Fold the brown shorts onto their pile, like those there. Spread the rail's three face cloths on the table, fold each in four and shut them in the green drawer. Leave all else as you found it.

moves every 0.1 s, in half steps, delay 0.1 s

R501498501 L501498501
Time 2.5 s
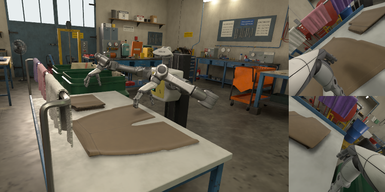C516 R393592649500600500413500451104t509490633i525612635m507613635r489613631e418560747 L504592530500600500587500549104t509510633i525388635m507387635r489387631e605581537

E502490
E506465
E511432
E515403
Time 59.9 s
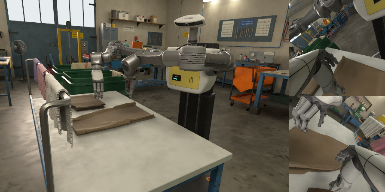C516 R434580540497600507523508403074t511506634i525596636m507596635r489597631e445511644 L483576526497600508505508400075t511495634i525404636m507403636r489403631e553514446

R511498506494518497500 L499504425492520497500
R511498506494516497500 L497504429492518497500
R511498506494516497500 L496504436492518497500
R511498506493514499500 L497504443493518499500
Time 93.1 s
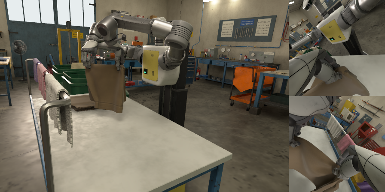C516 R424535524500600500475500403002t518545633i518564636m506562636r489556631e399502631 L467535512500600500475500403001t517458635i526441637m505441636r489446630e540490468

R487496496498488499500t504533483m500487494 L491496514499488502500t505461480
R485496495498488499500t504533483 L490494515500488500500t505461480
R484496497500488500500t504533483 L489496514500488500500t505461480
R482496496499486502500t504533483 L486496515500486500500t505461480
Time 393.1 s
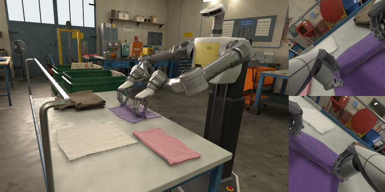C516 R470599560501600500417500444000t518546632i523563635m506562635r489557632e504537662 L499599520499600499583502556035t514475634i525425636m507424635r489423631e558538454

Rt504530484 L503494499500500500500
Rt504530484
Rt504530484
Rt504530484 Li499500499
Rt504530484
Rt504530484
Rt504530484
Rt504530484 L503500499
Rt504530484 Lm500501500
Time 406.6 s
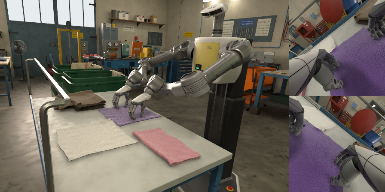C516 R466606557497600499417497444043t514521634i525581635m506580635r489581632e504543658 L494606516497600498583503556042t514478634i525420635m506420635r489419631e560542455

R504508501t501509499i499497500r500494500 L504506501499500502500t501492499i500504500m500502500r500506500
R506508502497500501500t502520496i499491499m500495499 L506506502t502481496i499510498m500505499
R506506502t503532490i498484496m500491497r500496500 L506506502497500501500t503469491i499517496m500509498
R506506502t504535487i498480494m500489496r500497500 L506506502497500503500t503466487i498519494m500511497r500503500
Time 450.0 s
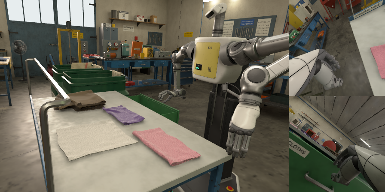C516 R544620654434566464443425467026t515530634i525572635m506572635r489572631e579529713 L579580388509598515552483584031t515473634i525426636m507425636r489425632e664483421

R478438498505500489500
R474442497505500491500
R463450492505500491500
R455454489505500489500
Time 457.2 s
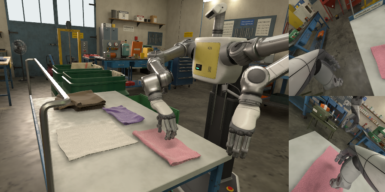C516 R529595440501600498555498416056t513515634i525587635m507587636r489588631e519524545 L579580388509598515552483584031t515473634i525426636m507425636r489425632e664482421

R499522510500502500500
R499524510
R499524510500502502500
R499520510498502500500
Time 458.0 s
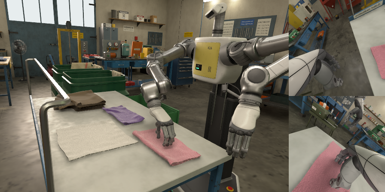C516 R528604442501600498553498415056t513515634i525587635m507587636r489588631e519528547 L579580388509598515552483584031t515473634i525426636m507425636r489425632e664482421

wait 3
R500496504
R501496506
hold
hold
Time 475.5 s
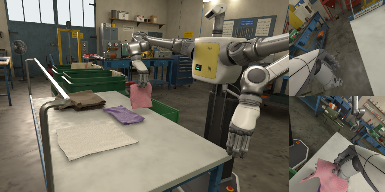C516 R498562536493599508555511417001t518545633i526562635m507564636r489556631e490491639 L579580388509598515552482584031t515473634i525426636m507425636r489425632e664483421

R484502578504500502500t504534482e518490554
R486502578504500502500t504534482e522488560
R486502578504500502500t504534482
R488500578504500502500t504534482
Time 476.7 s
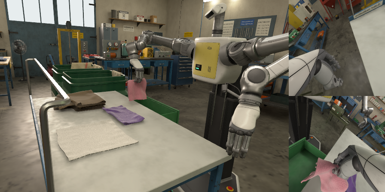C516 R491564584489598515554518418001t518545634i526562635m507564636r489556631e510485675 L579580388509598515552483584031t515473634i525426636m507425636r489425632e664483421

R504506574504500502500t504534482
R506506578504500502500t504534482
R508510582506500501500t504534482
R513512583506500501500t504534482
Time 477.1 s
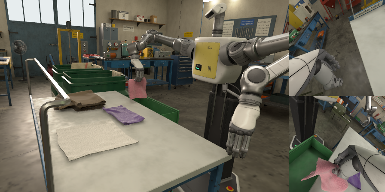C516 R491566600487598517554521419001t518545634i526562635m507564636r489556631e520483685 L579580388509598515552482584031t515473634i525426636m507425636r489425632e664483421

R516516581504500504500t504534482
R520518574504500504500t504534482
R521520566504500502500t504534482
R522522554504500502500t504534482
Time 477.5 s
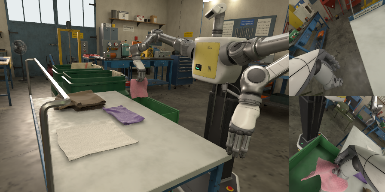C516 R495569616485597520553525419001t518545634i526562635m507564636r489556631e530481693 L579580388509598515552483584031t515473634i525426636m507425636r489425632e664483421

R522526542504500502500t504534482
R523530528504500502500t504534482
R524536518504500502500t504534482
R524544514t504534482
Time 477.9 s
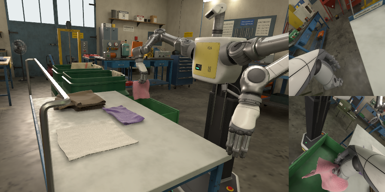C516 R499575624485596522553527420001t518545634i526562635m507564636r489556631e534481695 L579580388509598515552483584031t515473634i525426636m507425636r489425632e664483421

R521552512502500502500t504534482
R519560510502500502500t504534482
R517562508t504534482
R513560509502498502500t504534482
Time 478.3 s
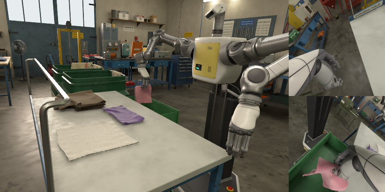C516 R503587626484596524553529420001t518545634i526562635m507564636r489556631e532485695 L579580388509598515552483584031t515473634i525426636m507425636r489425632e664483421

R511556507t504534482
R510552503500500504500t504534482e479522490
R508548499t504534482
R508544497502500502500t504534482
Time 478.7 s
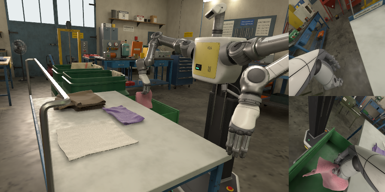C516 R505599627483595525553531421001t518545634i526562635m507564636r489556631e528490693 L579580388509598515552483584031t515473634i525426636m507425636r489425632e664483421

R510544495t504534482i495479491
R509542493502500502500t504534482
R509540493t504534482
R511538493t504534481
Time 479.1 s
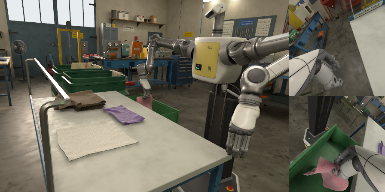C516 R506609625482595527553532421001t518545634i525562636m507563636r489556631e524497691 L579580388509598515552483584031t515473634i525426636m507425636r489425632e664483421

R509536493500500502500t504534481i496478490
R509534491t504534481
R509534489500500502500t504534481
R509532489t504535481i494480491m498486493
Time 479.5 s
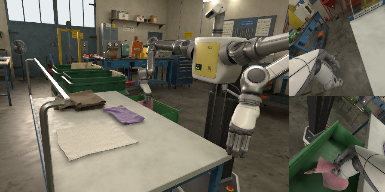C516 R507616624482594527552533421001t518545634i528560635m507563636r489556631e521501690 L579580388509598515552483584031t515473634i525426636m507425636r489425632e664483421

R507526491500500502500t504535481
R504514498t504535481r500499500
Rt504535481i490485493m500487494
Rt504535482
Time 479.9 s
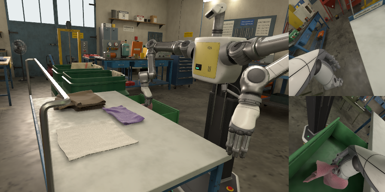C516 R509621622481594528552534421000t518545634i532558634m505562635r489555631e520506689 L579580388509598515552483584031t515473634i525426636m507425636r489425632e664483421

Rt504535481i491483492
Rt504533482i493480491
Rt504533482i494479490
R502500498t504533482
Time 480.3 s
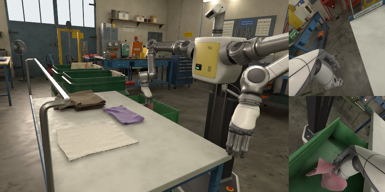C516 R509621622481594528552534421000t518547633i526562636m506562636r489555631e520506689 L579580388509598515552483584031t515473634i525426636m507425636r489425632e664483421

Rt504533482i501476489
Rt504533482
R500498500t504533482
Rt504533482
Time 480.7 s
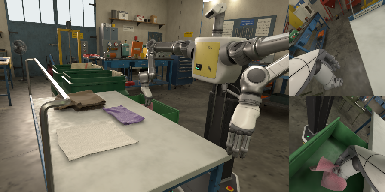C516 R509621622481594528552534422000t518548633i521563636m505561635r489555631e519507688 L579580388509598515552483584031t515473634i525426636m507425636r489425632e664483421

Rt504533482
Rt504533482
Rt504533482
Rt504533482
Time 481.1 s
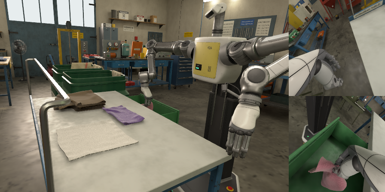C516 R508621621481594528552534422000t518548633i521563636m505561635r489555631e519507688 L579580388509598515552483584031t515473634i525426636m507425636r489425632e664483421

Rt504533482
Rt504533482
Rt504533482
Rt504533482
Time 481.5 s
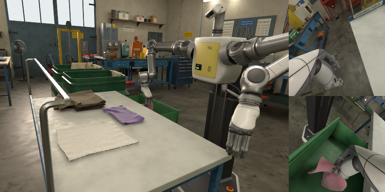C516 R508621621481594528552534422000t518548633i521563636m505561635r489555631e519507688 L579580388509598515552483584031t515473634i525426636m507425636r489425632e664483421

Rt504533482
Rt504533482
Rt504533482
Rt504533482
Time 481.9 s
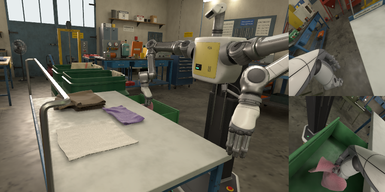C516 R508621621481594528552534422000t518548633i521563636m505561635r489555631e519507688 L579580388509598515552483584031t515473634i525426636m507425636r489425632e664483421

Rt504533482
Rt504533482
Rt504533482
Rt504533482
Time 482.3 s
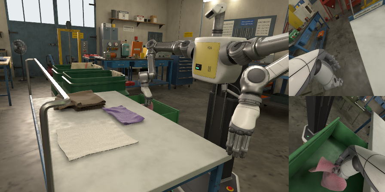C516 R508621621481594528552534422000t518548633i521563636m505561635r489555631e519507688 L579580388509598515552483584031t515473634i525426636m507425636r489425632e664483421

Rt504533482
Rt504533482
R504502500502500500500t504533482
R508508497502500502500t504533482
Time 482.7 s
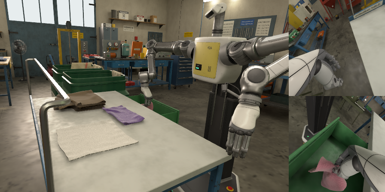C516 R508621621481594528552534422000t518548633i521563636m505561635r489555631e519507688 L579580388509598515552483584031t515473634i525426636m507425636r489425632e664483421

R509512493502500502500t504533482
R511512491502500502500t504533482
R511512491504500502500t504533482
R513510489504500504500t504533482
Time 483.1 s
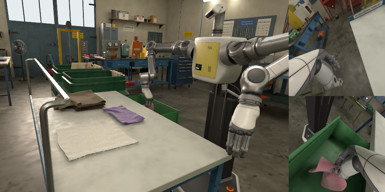C516 R510624620480593530552536422000t518548633i521563636m505561635r489555631e518511687 L579580388509598515552483584031t515473634i525426636m507425636r489425632e664483421

R513508487504500504500t504533482
R514506484504500504500t504533482
R514506482504500504500t504533482
R516504478504500504500t504533482
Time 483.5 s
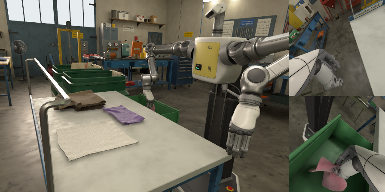C516 R513626617478592533551540424000t518547633i521563636m505561635r489555631e517516685 L579580388509598515552483584031t515473634i525426636m507425636r489425632e664483421

R516504478504500504500t504533482
R516504478504500504500t504533482
R516504480504500504500t504533482e486520483
R516504480504500504500t504533482
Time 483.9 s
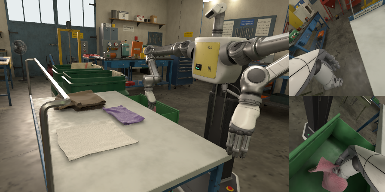C516 R515627612476590536550543425000t518547633i521563636m505561635r489555631e514521682 L579580388509598515552483584031t515473634i525426636m507425636r489425632e664483421

R514504480504500504500t504533482
R514504482504500504500t504533482
R514504484504500504500t504533482
R512504485t504533482
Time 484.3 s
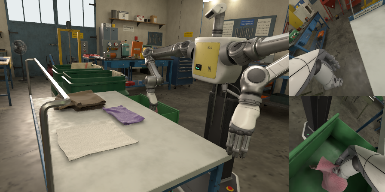C516 R518628608474588539549547427000t518547633i521563636m505561635r489555631e512526679 L579580388509598515552483584031t515473634i525426636m507425636r489425632e664483421

R511504487504500502500t504533482
R511504489504500504500t504533482
R507502491t504533482
Rt504533482
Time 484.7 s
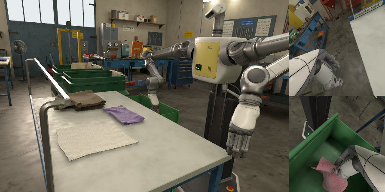C516 R520629605472587542548550428000t518547633i521563636m505561635r489555631e511529676 L579580388509598515552483584031t515473634i525426636m507425636r489425632e664483421

Rt504533482
Rt504533482
Rt504533482
Rt504533482
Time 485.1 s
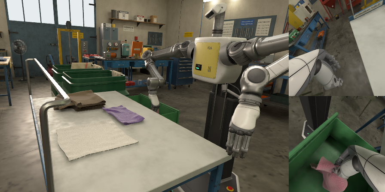C516 R520629605472587542548550428000t518547633i521563636m505561635r489555631e511529676 L579580388509598515552483584031t515473634i525426636m507425636r489425632e664483421

Rt504533482
Rt504533482
Rt504533482
Rt504533482
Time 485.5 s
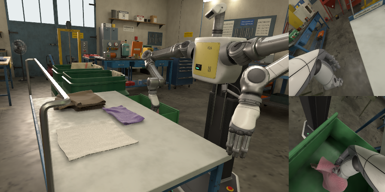C516 R520629605472587542548550428000t518547633i521563636m505561635r489555631e511529676 L579580388509598515552483584031t515473634i525426636m507425636r489425632e664483421

Rt504533482
Rt504533482
Rt504533482
R502498502t504533482
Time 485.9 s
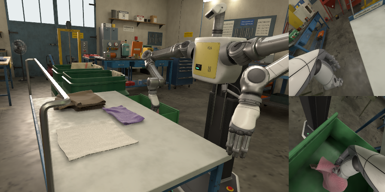C516 R520629605472587542548550428000t518547633i521563636m505561635r489555631e511529676 L579580388509598515552483584031t515473634i525426636m507425636r489425632e664483421

R499490506498500498500t504533482
R495480513496500496500t504533482
R492472517494500497500t504533482
R490470519494502497500t504533482
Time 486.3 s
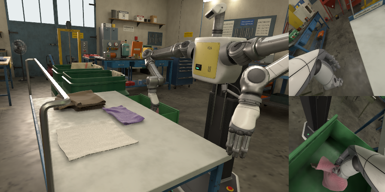C516 R519625607474588539549547427000t518547633i521563636m505561635r489555631e512525679 L579580388509598515552483584031t515473634i525426636m507425636r489425632e664483421

R488466519493502495500t504533482
R488464521493500495500t504533482
R488462523491500495500t504533482
R486460524491500495500t504533482
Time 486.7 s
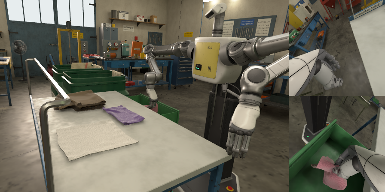C516 R517618611477591534550541424000t518547633i521563636m505561635r489555631e515514684 L579580388509598515552483584031t515473634i525426636m507425636r489425632e664483421

R486458524493500495500t504533482
R485456526493500495500t504533482
R483454528494502497500t504533482
R481454530496502496500t504533482
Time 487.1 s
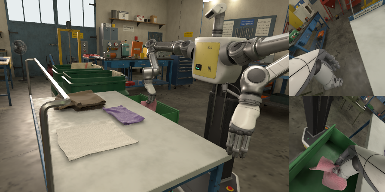C516 R514609616480593529551535422000t518548633i521563636m505561635r489555631e520502689 L579580388509598515552483584031t515473634i525426636m507425636r489425632e664483421

R481452530496500496500t504533482
R479450530496500496500t504533482
R479448530496500496500t504532482
R479448530495500494500t504532482
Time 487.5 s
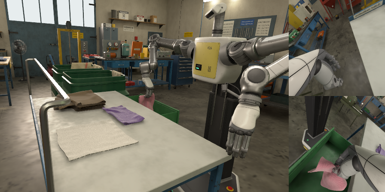C516 R509599622482595526552532421000t518548633i521563636m505561635r489555631e527492693 L579580388509598515552483584031t515473634i525426636m507425636r489425632e664483421

R479446528495500494500t504532482
R479444526496500496500t504532482
R478440524496500496500t504532482
R476436523493500495500t504532482
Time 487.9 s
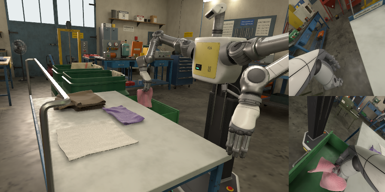C516 R505587627485596522553527420000t518548633i521563636m505561635r489555631e534483696 L579580388509598515552483584031t515473634i525426636m507425636r489425632e664483421

R474434519493502495500t504532482
R470434517495502494500t504532482
R469436513495500494500t504532482
R471438509495500494500t504532482
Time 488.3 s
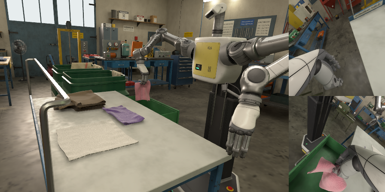C516 R499574630488598518554521418000t518548633i521563636m505561635r489555631e539479697 L579580388509598515552483584031t515473634i525426636m507425636r489425632e664483421

R472440501494500497500t504532482
R475444491494500497500t504532482
R478446478493500495500t504532482
R478448464493500495500t504532482
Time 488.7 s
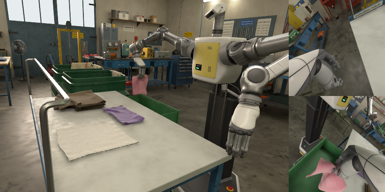C516 R494563629491599513555516418000t518548633i521564636m505561635r489555631e540477697 L579580388509598515552483584031t515473634i525426636m507425636r489425632e664483421

R479456454495502494500t504532482
R483464448496502496500t504532482
R485476447496500496500t504532482
R489486449496500496500t504532482e459502474
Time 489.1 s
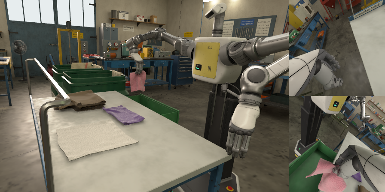C516 R489554617494599510555511417000t518548633i521564636m505561636r489555631e532479693 L579580388509598515552483584031t515473634i525426636m507425636r489425632e664483421

R491494451496500498500t504532482
R493494450496500498500t504532482
R497496452496500498500t504532482
R497496452496500498500t504532482
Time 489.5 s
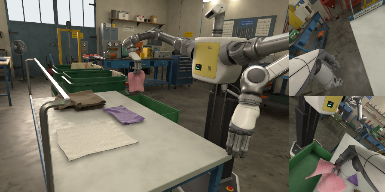C516 R488553606496600508555508417000t518548633i521564636m505561636r489555631e524479688 L579580388509598515552483584031t515473634i525426636m507425636r489425632e664483421

R499498452496500500500t504532482
R501498452t504532482
R501498454498500500500t504532482
R501496456496500498500t504532482
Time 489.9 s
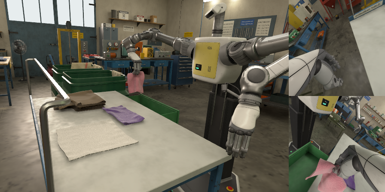C516 R487553597496600506555507417000t518548633i520564636m505561636r489555631e520481684 L579580388509598515552483584031t515473634i525426636m507425636r489425632e664483421

R504496459t504532482
R504498461t504532482
R504498463t504532482
R504498465t504532482
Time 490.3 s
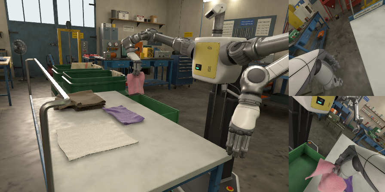C516 R488553587497600505555506417000t518548633i520564636m505561636r489555631e513482678 L579580388509598515552483584031t515473634i525426636m507425636r489425632e664483421

R504498479t504532482
Rt504532482
Rt504532482
Rt504532482
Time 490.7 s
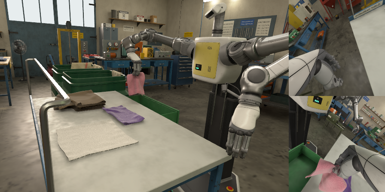C516 R488553584497600505555506417000t518548633i520564636m505561636r489555631e511483676 L579580388509598515552483584031t515473634i525426636m507425636r489425632e664483421

Rt504532482
Rt504532482
Rt504532482
Rt504532482
